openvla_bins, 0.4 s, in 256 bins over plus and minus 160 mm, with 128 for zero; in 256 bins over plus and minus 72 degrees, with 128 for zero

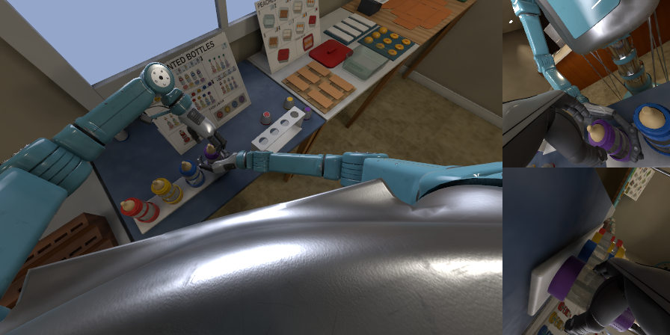R -159 -52 663, -64 -53 55, -74 61 -28, 70, tips 15 3 124, 21 92 126, 4 84 125. L -141 -76 570, 1 42 91, -90 -39 19, 64, tips 16 -7 124, 21 -86 126, 4 -85 125. Base. Camera 647, 0 -42 -91

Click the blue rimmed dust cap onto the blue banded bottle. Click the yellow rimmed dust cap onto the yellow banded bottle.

171 153 96 124 130 131 202 128 129 128 128 127 128 128 131 128 88 122 101 128 109 88 165 127 127 128 128 128 128 128 128 128 128 128 128
